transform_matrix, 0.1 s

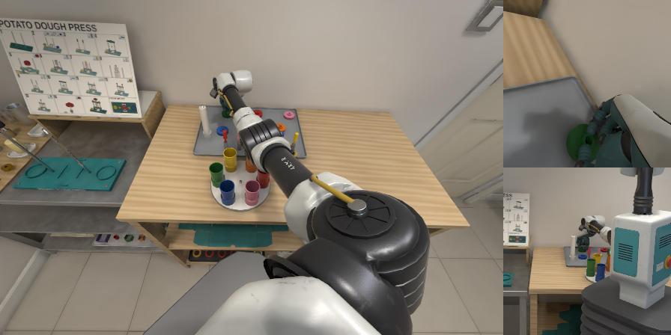R 664 -503 12, 0 0 -100, 98 -22 0, 6, tips 18 32 106, 18 61 107, 6 44 67, -10 40 59, -21 41 54. Base. Head -44 50. Camera 76 -58 555, 42 -45 -79, -70 -72 4
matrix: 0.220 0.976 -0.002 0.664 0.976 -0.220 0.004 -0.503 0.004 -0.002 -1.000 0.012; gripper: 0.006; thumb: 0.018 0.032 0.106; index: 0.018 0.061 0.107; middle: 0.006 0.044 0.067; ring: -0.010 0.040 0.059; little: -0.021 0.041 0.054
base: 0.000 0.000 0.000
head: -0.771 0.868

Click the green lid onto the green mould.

matrix: 0.211 0.977 0.003 0.663 0.977 -0.211 -0.001 -0.501 0.000 0.003 -1.000 0.033; gripper: 0.000; thumb: 0.018 0.036 0.104; index: 0.018 0.056 0.106; middle: 0.006 0.044 0.064; ring: -0.010 0.041 0.058; little: -0.021 0.042 0.052
